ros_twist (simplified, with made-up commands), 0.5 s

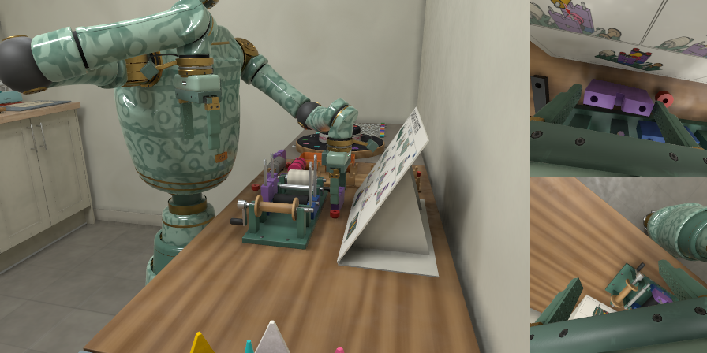R 363 -330 260, 0 0 -100, -90 43 0, 110. L 502 59 43, 0 0 -100, 20 -98 0, 102. Base. Camera 883 -932 424, -50 81 -30, 85 52 -3

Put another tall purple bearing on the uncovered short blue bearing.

right_twist: {linear: {x: 0.000, y: 0.000, z: 0.000}, angular: {x: 0.00, y: 0.00, z: 0.00}}
right_gripper: {position: 0.110}
left_twist: {linear: {x: 0.000, y: 0.001, z: 0.006}, angular: {x: 0.00, y: 0.00, z: 0.00}}
left_gripper: {position: 0.082}
cmd_vel: {linear: {x: 0.000, y: 0.000}, angular: {z: 0.000}}
